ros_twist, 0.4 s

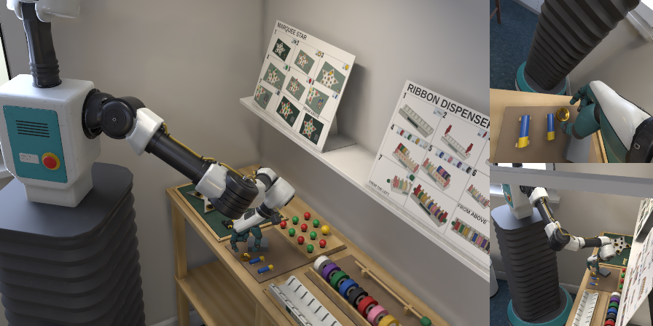R 215 -457 46, 0 -1 -100, -22 98 -1, 25, tips 15 19 124, 15 75 125, 6 43 74, -10 40 66, -21 39 59. Base. Camera -1188 -743 1160, 85 18 -49, 21 -98 1

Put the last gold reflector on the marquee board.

twist: {linear: {x: 0.001, y: 0.002, z: -0.034}, angular: {x: 0.02, y: 0.01, z: 0.00}}
gripper: {position: 0.025}
thumb: {thumb_x: 0.000, thumb_y: 0.000, thumb_z: 0.000}
index: {index_x: 0.000, index_y: 0.000, index_z: 0.000}
middle: {middle_x: 0.000, middle_y: 0.000, middle_z: 0.000}
ring: {ring_x: 0.000, ring_y: 0.000, ring_z: 0.000}
little: {little_x: 0.000, little_y: 0.000, little_z: 0.000}
cmd_vel: {linear: {x: 0.000, y: 0.000}, angular: {z: 0.000}}
